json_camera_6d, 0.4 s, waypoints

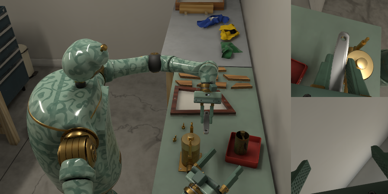R 245 197 976, 70 -70 16, -51 -32 80, 106. L 254 99 1319, -6 100 -6, -98 -5 18, 24. Base. Camera 1104, -7 -81 -59
{"right": {"position": [0.245, 0.197, 0.976], "rotation": [0.502, 0.640, 0.581, -0.510, -0.323, 0.797], "gripper": 0.106}, "left": {"position": [0.254, 0.099, 1.319], "rotation": [-0.172, -0.065, -0.983, -0.984, -0.045, 0.175], "gripper": 0.024}, "base": [0.000, 0.000, 0.000]}

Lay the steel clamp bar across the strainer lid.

{"right": {"position": [0.244, 0.197, 0.976], "rotation": [0.503, 0.640, 0.581, -0.510, -0.323, 0.797], "gripper": 0.106}, "left": {"position": [0.197, 0.120, 1.311], "rotation": [-0.173, -0.065, -0.983, -0.983, -0.045, 0.176], "gripper": 0.013}, "base": [0.000, 0.000, 0.000]}
